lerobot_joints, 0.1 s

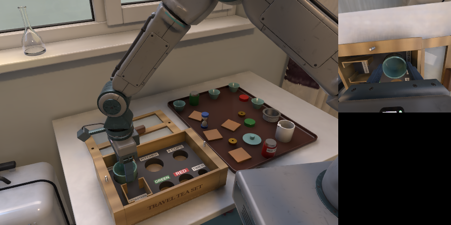R joints -48 49 20 98 -25 37 -28, 311 474 60, 0 0 -100, 94 33 0, 65. Torso joints 532. Base. Camera -236 413 594, 83 -10 -55, -12 -99 -1
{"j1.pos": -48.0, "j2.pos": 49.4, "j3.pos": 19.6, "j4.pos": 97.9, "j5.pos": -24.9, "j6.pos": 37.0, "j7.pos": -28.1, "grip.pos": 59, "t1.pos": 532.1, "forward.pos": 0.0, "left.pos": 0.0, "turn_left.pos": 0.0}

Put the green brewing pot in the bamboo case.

{"j1.pos": -48.2, "j2.pos": 50.0, "j3.pos": 19.3, "j4.pos": 98.1, "j5.pos": -25.1, "j6.pos": 36.2, "j7.pos": -27.8, "grip.pos": 52, "t1.pos": 532.2, "forward.pos": -0.1, "left.pos": 0.0, "turn_left.pos": 0.0}
